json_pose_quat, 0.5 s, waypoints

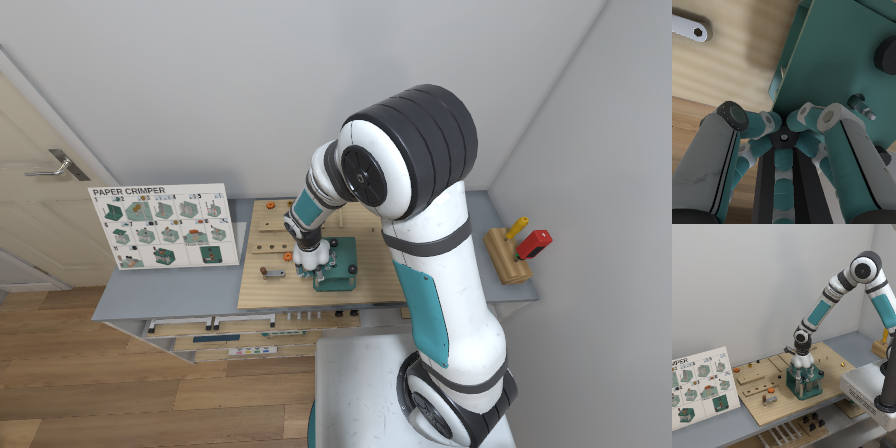R 410 227 144, 2 -6 -100, -57 -82 4, 22, tips 0 -18 145, 17 -6 145, 11 16 146, -12 16 146, -18 -6 146. Base. Camera 15 186 905, 59 -3 -81, -5 -100 0
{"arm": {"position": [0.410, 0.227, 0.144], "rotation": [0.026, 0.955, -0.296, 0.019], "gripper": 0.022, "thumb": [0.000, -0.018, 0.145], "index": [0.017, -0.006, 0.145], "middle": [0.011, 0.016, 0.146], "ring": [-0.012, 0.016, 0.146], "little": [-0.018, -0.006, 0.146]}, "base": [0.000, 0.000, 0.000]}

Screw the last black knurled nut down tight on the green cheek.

{"arm": {"position": [0.409, 0.227, 0.155], "rotation": [0.033, 0.988, -0.151, 0.016], "gripper": 0.024, "thumb": [0.000, -0.019, 0.145], "index": [0.018, -0.006, 0.145], "middle": [0.011, 0.017, 0.146], "ring": [-0.013, 0.017, 0.146], "little": [-0.019, -0.006, 0.146]}}
